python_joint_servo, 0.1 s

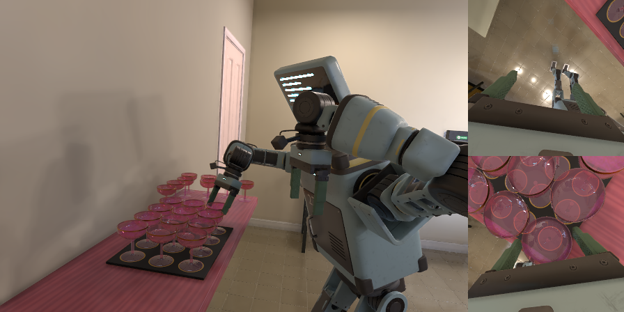R joints 108 52 -84 131 71 -81 61, 442 -165 103, 42 16 -89, 34 -94 -1, 101. L joints 157 67 -102 121 -56 108 -122, 325 317 272, 0 0 -100, 0 -100 0, 110. Torso joints 469. Base. Camera 641 947 465, -22 -96 -14, -98 21 6
right.servo_j([1.891, 0.903, -1.458, 2.290, 1.246, -1.411, 1.062])
right.gripper.move(0.101)
left.servo_j([2.736, 1.169, -1.784, 2.116, -0.986, 1.878, -2.135])
left.gripper.move(0.110)
torso.move(0.469)
base.move(0.000, 0.000, 0.000)

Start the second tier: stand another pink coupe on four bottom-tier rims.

right.servo_j([1.901, 0.911, -1.448, 2.300, 1.262, -1.421, 1.062])
